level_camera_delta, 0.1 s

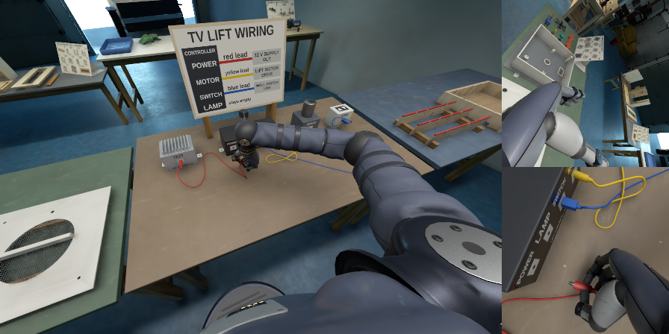R -50 517 469, -61 78 16, 79 56 26, 2, tips 18 34 106, 19 58 108, 7 44 67, -10 41 60, -21 40 55. L -585 84 121, -46 11 88, 79 -40 46, 96, tips 15 12 123, 21 -106 124, 4 -106 125, -13 -107 122, -28 -104 102. Base. Head -22 49. Camera 563, 0 76 65, 100 0 0

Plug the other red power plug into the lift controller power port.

R499501505499500500498t500501499i500497499m500500500r500500500l500501500 L500500500 B500500500
